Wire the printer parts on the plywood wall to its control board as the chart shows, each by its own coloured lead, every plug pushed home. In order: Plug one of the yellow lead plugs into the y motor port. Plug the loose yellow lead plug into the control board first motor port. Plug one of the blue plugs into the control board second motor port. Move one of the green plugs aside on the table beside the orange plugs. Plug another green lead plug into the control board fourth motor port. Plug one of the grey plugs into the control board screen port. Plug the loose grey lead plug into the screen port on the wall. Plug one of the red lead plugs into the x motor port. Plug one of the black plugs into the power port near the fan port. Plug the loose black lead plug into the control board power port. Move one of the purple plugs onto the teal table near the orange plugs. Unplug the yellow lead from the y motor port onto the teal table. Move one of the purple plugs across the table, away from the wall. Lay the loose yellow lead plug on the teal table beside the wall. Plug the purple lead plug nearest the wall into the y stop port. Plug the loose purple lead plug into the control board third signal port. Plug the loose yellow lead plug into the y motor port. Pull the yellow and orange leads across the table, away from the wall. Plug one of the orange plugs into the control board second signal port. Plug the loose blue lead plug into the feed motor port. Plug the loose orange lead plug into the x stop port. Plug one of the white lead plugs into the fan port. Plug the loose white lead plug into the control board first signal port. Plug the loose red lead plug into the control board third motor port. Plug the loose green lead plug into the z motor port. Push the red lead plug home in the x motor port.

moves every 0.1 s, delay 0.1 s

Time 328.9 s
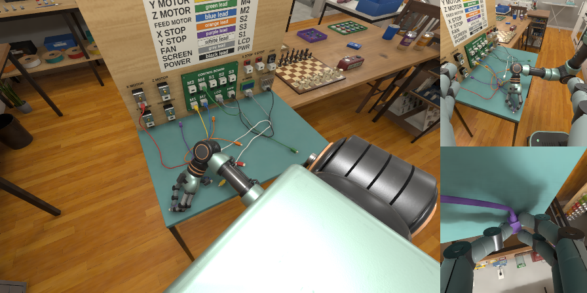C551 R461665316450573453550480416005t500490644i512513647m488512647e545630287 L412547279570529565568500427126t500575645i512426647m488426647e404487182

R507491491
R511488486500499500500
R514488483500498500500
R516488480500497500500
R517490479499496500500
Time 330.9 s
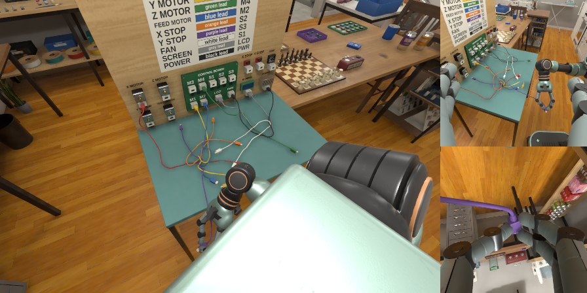C551 R488654283456573447560480422005t500490644i512513647m488512647e575622264 L412546279570529565568500427126t500575645i512426647m488426647e404487182

hold
hold
hold
hold
hold
hold
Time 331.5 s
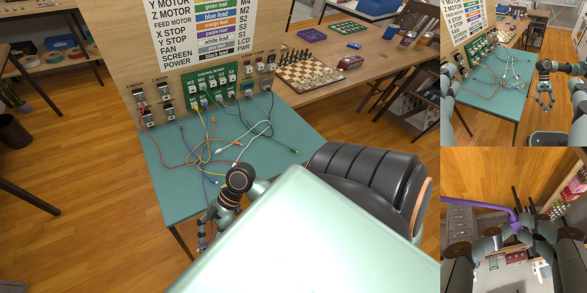C551 R488654283456573447560480422005t500490644i512513647m488512647e575622264 L412547279570529565568500427126t500575645i512426647m488426647e404487182

hold
hold
hold
hold
hold
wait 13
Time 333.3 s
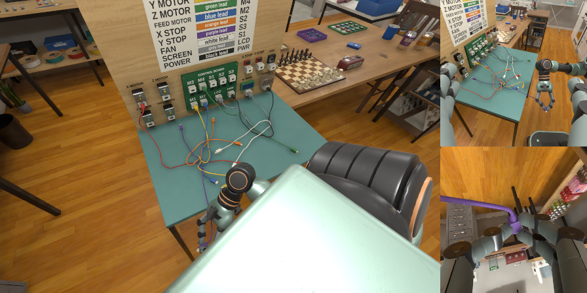C551 R488654283456573447560480422005t500490644i512513647m488512647e575622264 L412547279570529565568500427126t500575645i512426647m488426647e404487182

hold
hold
hold
hold
hold
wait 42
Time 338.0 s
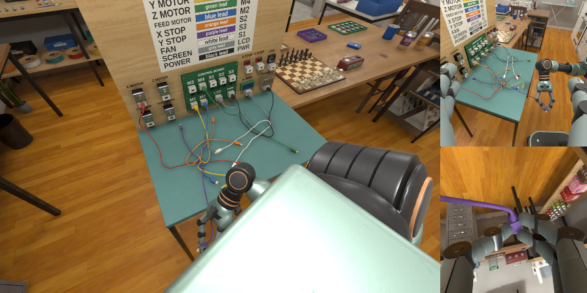C551 R488654283456573447560480422005t500490644i512513647m488512647e575622264 L412547279570529565568500427126t500575645i512426647m488426647e404487182

hold
hold
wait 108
R490500504
R479500510
R473501514500502500500
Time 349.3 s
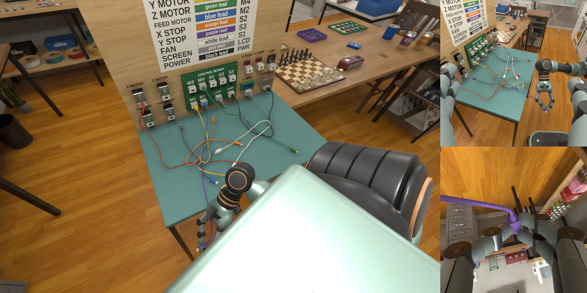C551 R486654284456573447560480422005t500490644i512513647m488512647e572623264 L412546279570529565568500427126t500575645i512426647m488426647e404487182

R471501517501503500500
R473502519501505500500
R475503521500507500500
R478505522500508500500
R480505523500507500500
